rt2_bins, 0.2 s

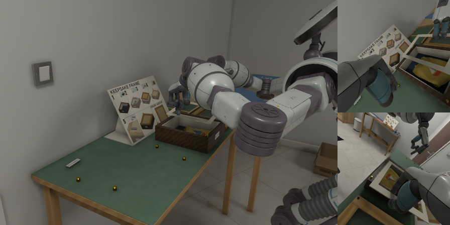R 631 44 142, 3 1 -100, -19 98 0, 17, tips 22 37 153, 29 74 155, 6 74 155. L 584 401 208, 1 0 -100, -97 26 -1, 0, tips 30 -55 100, 26 -59 153, 9 -55 93. Base. Camera -117 1373 637, 58 -74 -34, -78 -62 3

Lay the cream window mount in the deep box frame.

0 124 146 127 128 128 128 251 128 128 128 128 128 128 128 128 128 128 128 128 128 128 128 255 128 128 128 128 128 128 128 128 128 128 128 128
